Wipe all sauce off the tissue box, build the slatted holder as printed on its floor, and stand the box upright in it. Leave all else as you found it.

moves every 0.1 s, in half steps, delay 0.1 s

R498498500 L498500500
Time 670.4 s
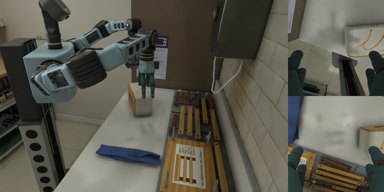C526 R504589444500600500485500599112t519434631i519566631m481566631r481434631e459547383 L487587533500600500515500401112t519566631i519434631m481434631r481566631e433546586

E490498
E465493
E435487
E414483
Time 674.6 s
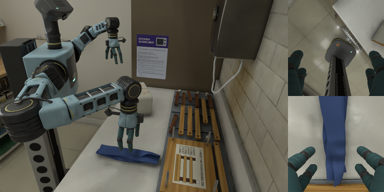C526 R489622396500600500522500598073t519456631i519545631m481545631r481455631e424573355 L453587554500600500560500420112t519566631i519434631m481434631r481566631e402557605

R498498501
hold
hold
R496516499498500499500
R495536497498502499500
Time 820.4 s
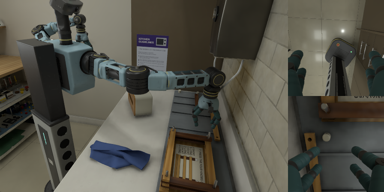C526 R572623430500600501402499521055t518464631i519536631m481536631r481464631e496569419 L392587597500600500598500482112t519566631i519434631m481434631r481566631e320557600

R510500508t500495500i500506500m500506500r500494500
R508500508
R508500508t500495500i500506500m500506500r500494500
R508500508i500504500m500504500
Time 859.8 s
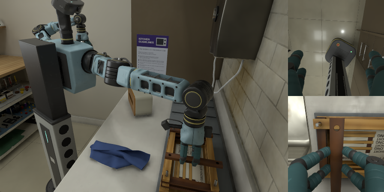C526 R537612360501600500520500598016t518485630i519517631m481516631r481484630e478560410 L391587596500600500598500483112t519566631i519434631m481434631r481566631e319557600

Rm500479490 B488494500
hold
hold
hold
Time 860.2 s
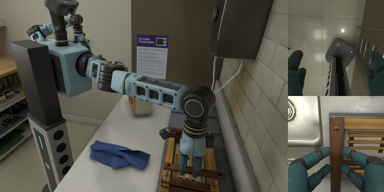C526 R536611353501600500520500598016t518485630i519517631m481516630r481484630e476559402 L390587589500600500598500483112t519566631i519434631m481434631r481566631e318558593

hold
hold
hold
hold
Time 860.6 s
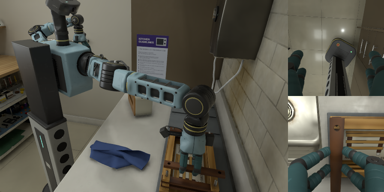C526 R536612354501600500520500598016t518485630i519517631m481516630r481484630e476560402 L390587590500600500598500483112t519566631i519434631m481434631r481566631e318557593

hold
R498500502
R496504501
R496510501
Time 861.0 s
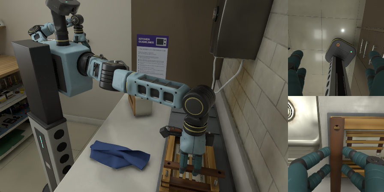C526 R536611354501600500520500598016t518485630i519517631m481516630r481484630e476560402 L390587590500600500598500483112t519566631i519434631m481434631r481566631e318557593

R497510503
R495512503
R495512505
R495512503i500476488r500520491
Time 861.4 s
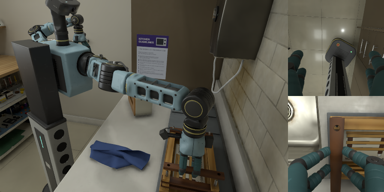C526 R536613354501600500520500598016t518485630i519517631m481516630r481484630e475560402 L390587590500600500598500483112t519566631i519434631m481434631r481566631e318557593

R497512503
R497512503
R498512502
R498512502
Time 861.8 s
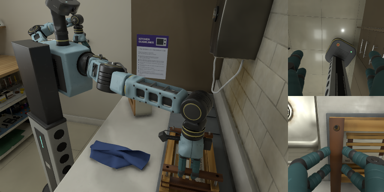C526 R535616354501600500520500598016t518485630i519517631m481516630r481484630e474561401 L390587590500600500598500483112t519566631i519434631m481434631r481566631e318557593

R498512500
R498512500
R498512500
R498510500
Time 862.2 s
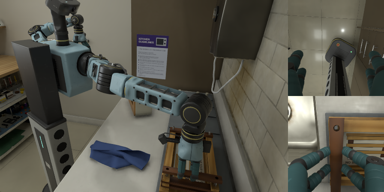C526 R535618354501600500520500598016t518485630i519517631m481516630r481484630e474562401 L390587590500600500598500483112t519566631i519434631m481434631r481566631e318557593

Rt500514495m500478490r500521491
hold
hold
Rm500479490r500520491
